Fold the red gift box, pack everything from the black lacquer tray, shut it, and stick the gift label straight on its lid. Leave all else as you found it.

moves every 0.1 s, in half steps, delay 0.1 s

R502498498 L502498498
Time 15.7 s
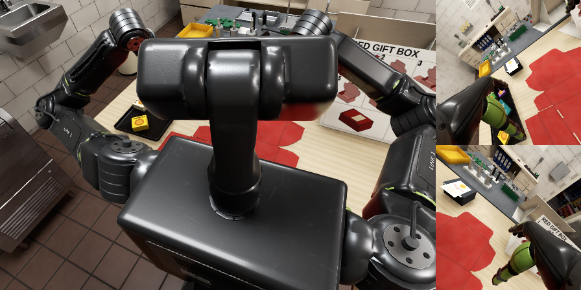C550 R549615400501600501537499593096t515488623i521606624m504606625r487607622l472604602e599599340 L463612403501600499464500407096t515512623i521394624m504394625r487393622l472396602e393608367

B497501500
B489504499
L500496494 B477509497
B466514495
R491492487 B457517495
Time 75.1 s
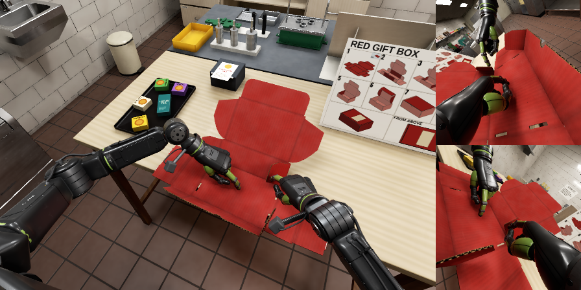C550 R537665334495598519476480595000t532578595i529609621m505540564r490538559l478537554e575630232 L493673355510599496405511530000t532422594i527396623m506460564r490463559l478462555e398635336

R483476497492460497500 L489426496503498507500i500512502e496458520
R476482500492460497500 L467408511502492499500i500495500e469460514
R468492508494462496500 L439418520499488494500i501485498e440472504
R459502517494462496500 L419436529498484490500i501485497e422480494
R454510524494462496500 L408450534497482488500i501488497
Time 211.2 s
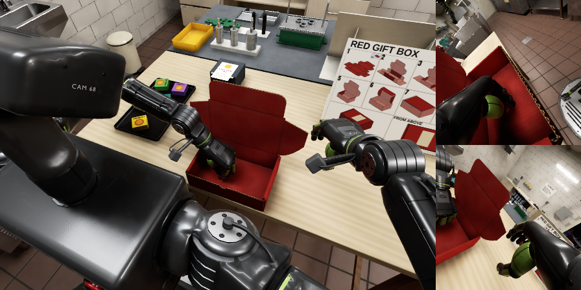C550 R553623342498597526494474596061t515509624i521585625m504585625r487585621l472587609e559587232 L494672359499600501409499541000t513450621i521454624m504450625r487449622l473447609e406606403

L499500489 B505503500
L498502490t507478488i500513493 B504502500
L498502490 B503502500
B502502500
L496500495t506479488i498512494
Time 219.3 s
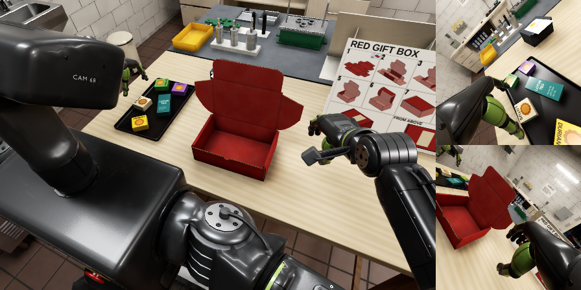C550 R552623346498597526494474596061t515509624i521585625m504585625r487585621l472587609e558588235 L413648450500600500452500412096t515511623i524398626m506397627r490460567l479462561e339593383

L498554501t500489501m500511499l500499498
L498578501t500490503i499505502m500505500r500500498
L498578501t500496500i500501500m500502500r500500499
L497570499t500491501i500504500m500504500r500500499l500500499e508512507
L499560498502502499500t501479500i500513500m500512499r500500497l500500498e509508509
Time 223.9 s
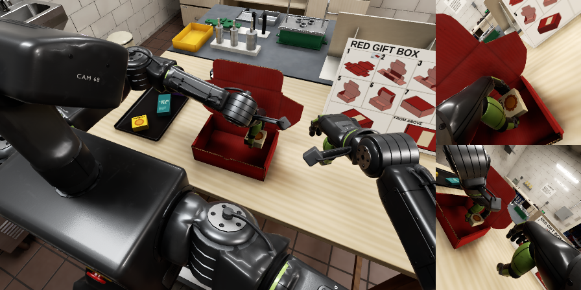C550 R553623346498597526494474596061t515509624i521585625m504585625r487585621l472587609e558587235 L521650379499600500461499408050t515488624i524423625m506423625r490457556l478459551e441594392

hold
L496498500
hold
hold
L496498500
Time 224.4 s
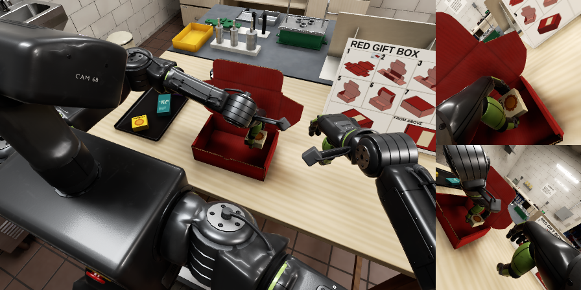C550 R553623346498597526494474596061t515509624i521585625m504585625r487585621l472587609e558587235 L520650379500600500461500408050t515488624i524423625m506423625r490457556l478459551e442595392

L494498501
hold
hold
hold
Re499500498 L497534497e504542498
L497568497e501578497
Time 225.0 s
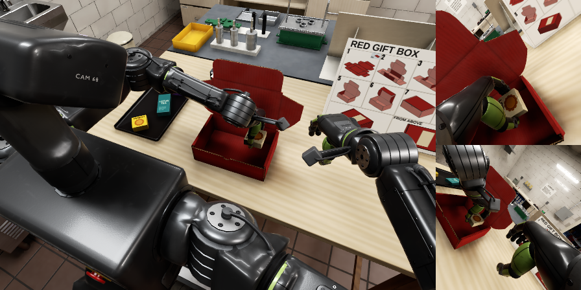C550 R553623346498597526494474596061t515509624i521585625m504585625r487585621l472587609e558587235 L520650379500600500461500408050t515488624i524423625m506423625r490457556l478459551e441595392

L497580499e500594491
L497574499e495586489
L497558497e499562487
L497544497e500548487
L498522496
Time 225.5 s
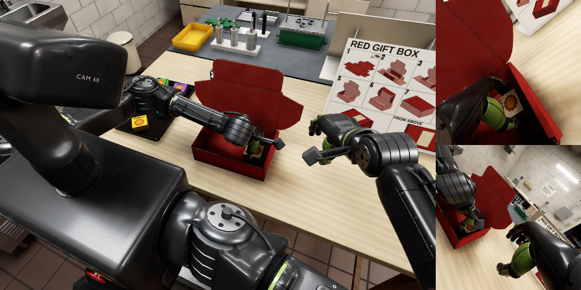C550 R553623346498597526494474596061t515509624i521585625m504585625r487585621l472587609e558587235 L520669379500600500461500408050t515488624i524423625m506423625r490457556l478459551e440616391

hold
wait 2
Lt501489499i500505499m500505499
Lt500499500i500500501m500500501
Lt500502500i500498500m500498500
Lt500504500i500496500m500495500
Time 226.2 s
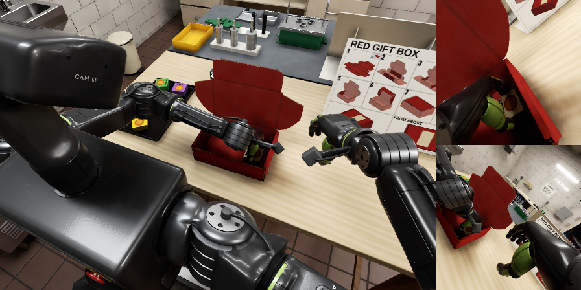C550 R553623345498597526494474596061t515509624i521585625m504585625r487585621l472587609e558587235 L520671379500600500461500408052t515489624i524423625m506423625r490457556l478459551e440619390

Lt500507500i500489500m500488500r500501502l500501501
Lt500508500i500487500m500487500r500503503l501502505
Lt501508500i500488500m500488500r500502506l500501504
Lt501501500i500491499m500492500r500501504l500501503
Li500497499m500497500r500500507l500501505
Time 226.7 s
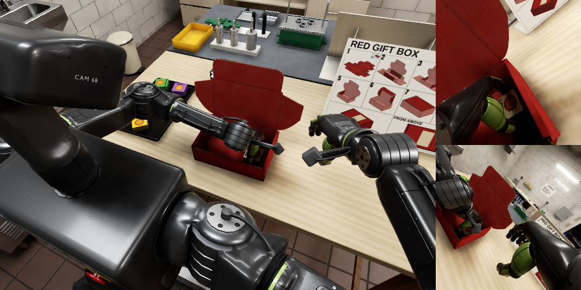C550 R553623345498597526494474596061t515509624i521585625m504585625r487585621l472587609e558587235 L520671379500600500461500408072t515498624i524411626m506412625r490459559l478460554e440619390

L496502502t500491500i500505500m500504500r500500504
Lt501483500i499511501m500509500r500500501l501500501
Lt501477499i499513500m500512499r500500497l501499497
Lt501482499m500508500l501499497
L496474502t500490500i500504500m500501500r500500499l501500499
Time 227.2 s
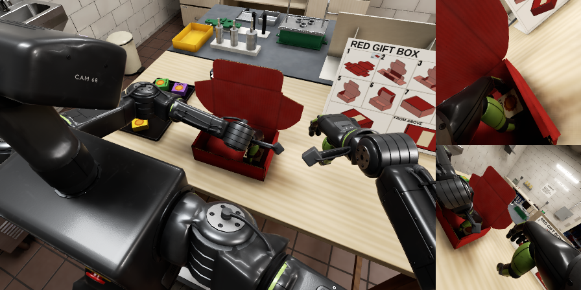C550 R553623345498597526494474596061t515509624i521585625m504585625r487585621l472587609e558587235 L520671379500600500461500408057t515489624i523415626m506418624r490459563l479461557e440619390

L499422503t500501501i500496501m500495501r500500502l500500502
L491388504t500512500i501490500m500490500l500500503e502438514
L472392506500502500500t500516500i500489500m500489501r500500502e487430524
L439422517500506500500m500492500r500500502l500500502e455452536
L402458527500512500500r500500502e411478552
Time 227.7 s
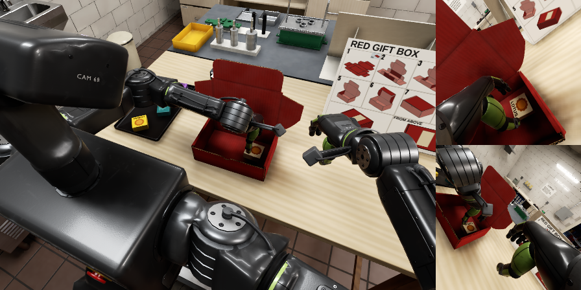C550 R553623346498597526494474596061t515509624i521585625m504585625r487585621l472587609e558587235 L518652380500600500461500408070t515494625i524409626m506409625r490460564l479461558e439608393

L378484536500516500500
L369494540499516503500
L368494539499516503500
L369494536498516501500e346498520
L370494538498516501500e337494504
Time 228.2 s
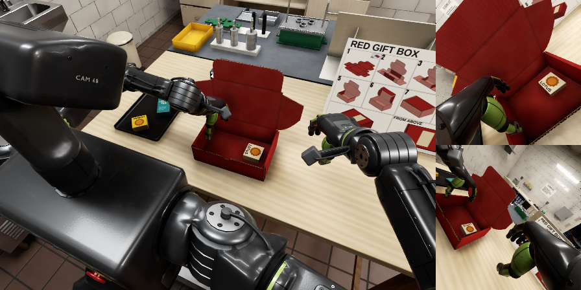C550 R552623346498597526494474596061t515509624i521585625m504585625r487585621l472587609e558588235 L488646389500600501449501414080t515501625i523406626m506406625r490460566l479461559e407606406

L373494539498516501500e335492486
L378498541498522501500e337490465
L386500544500530500500
L393500545500534500500
L396500546500538500500
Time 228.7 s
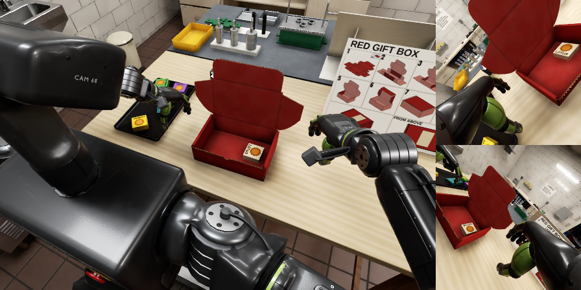C550 R553623346498597526494474596061t515509624i521585625m504585625r487585621l472587609e558588235 L455646401500600500433500426080t515501625i523406626m506406625r490460566l479461559e362604399

L397504549500538500500
L400504550502538499500
L400504550503538501500
L400504550503538501500
L417516545501534502500
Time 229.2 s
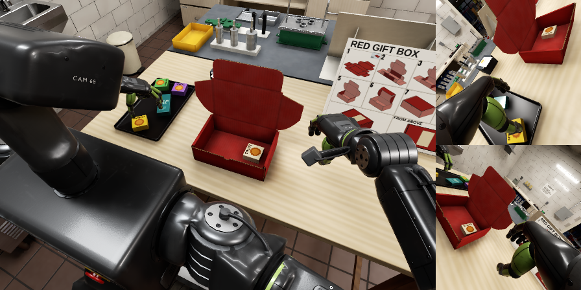C550 R552623345498597526494474596061t515509624i521585625m504585625r487585621l472587609e558588235 L428647413500600500411500454080t515501625i523406626m506406625r490460566l479461559e334601378

L449536537500526500500
L478538523500516500500
L492520510501508502500
L498504501
hold
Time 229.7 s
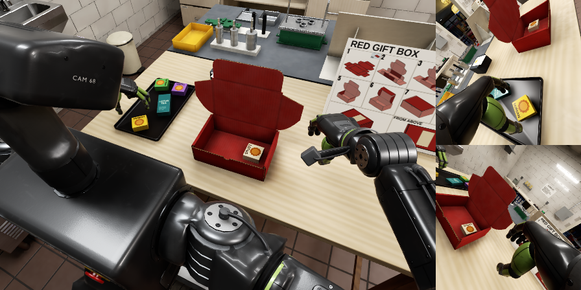C550 R552623346498597526494474596061t515509624i521585625m504585625r487585621l472587609e558588235 L415653422500600500404500474080t515501625i523406626m506406625r490460566l479461559e330601373

hold
hold
hold
L503498501
hold
L502498499
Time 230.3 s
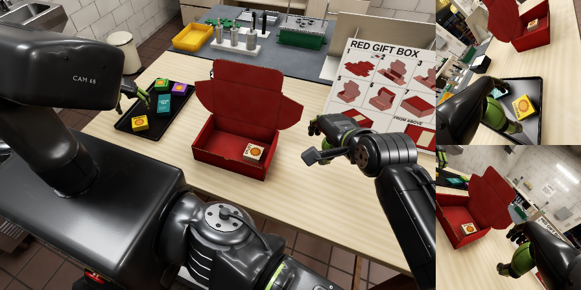C550 R552623346498597526494474596061t515509624i521585625m504585625r487585621l472587609e558588235 L415653422500600500404500474080t515501625i523406626m506406625r490460566l479461559e330601373

hold
hold
L502528499
L505556497500502500500
L505564496
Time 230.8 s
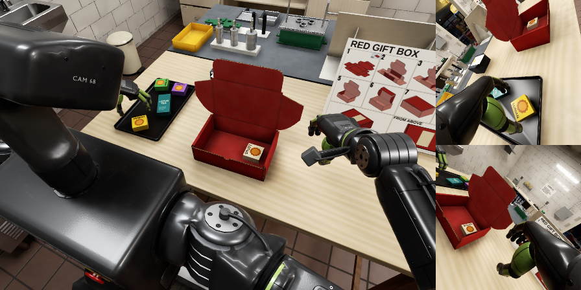C550 R552623345498597526494474596061t515509624i521585625m504585625r487585621l472587609e558588235 L416657421500600500403500474080t515501625i523406626m506406625r490460566l479461559e331602374

L501554497500502500500
L501548497e505506506
L500542500e505504506
L498524501e504502505
L499508498
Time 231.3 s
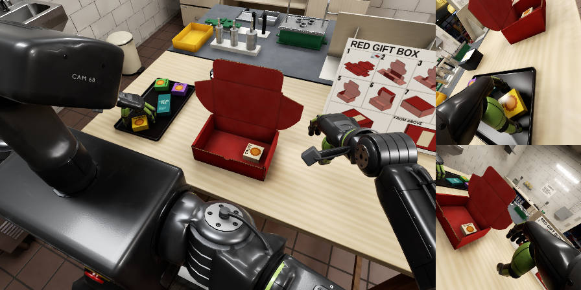C550 R552623346498597526494474596061t515509624i521585625m504585625r487585621l472587609e558587235 L417671421500600500403500475080t515501625i523406626m506406625r490460566l479461559e332604376

hold
Lt500498500m500501500
Lt500493500i500503500m500505500r500500498l500500499
Lt500485501i500507501m500508500r500500497l501500497
Lt501479501i500510501m500512500
Lt501480499i500510500m500511499r500500497
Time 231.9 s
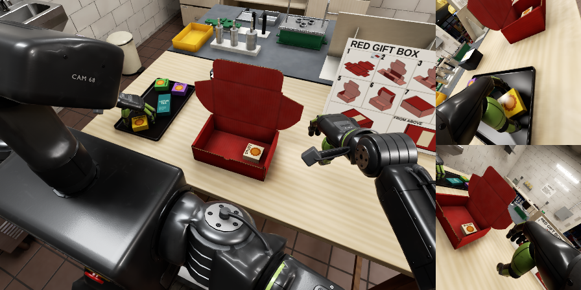C550 R552623345498597526494474596061t515509624i521585625m504585625r487585621l472587609e558587235 L417671421500600500403500475070t515495625i523409626m506411625r490460564l479461558e332604376

Lt501483498i500509499m500508499r500500497l500500498
Lt501486497i500509499m500507499l500500498
Lt500484497i500512499m500513499r500500497l500500498
L500494500t500483497m500514498l501499498
L500452500i499512499m500514498r500499497l500499498
L502406499t500481497i499510499l500499498
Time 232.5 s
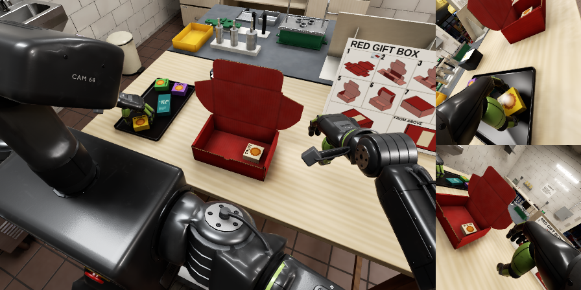C550 R552623345498597526494474596061t515509624i521585625m504585625r487585621l472587609e558587235 L417671421500600500403500475051t516485624i524419626m506419625r490460559l479460554e332604376

L513392494500496500500i499509499l500499498
L526408486500492500500r499499498
L549436473500480500500
L570462461499470498500
L585478455499464498500
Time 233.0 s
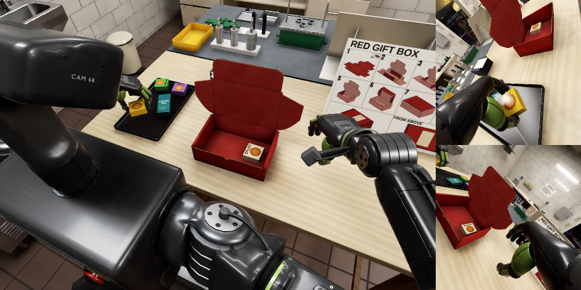C550 R552623345498597526494474596061t515509624i521585625m504585625r487585621l472587609e558587235 L422649418500600501405500468051t515486625i524420626m507420625r490458557l479459552e332601376

L589486450497462499500t501479497r500498499l500499499e556500560
L591488449497460499500
L589488450500460500500
L592490451500462500500
L596492451500462500500
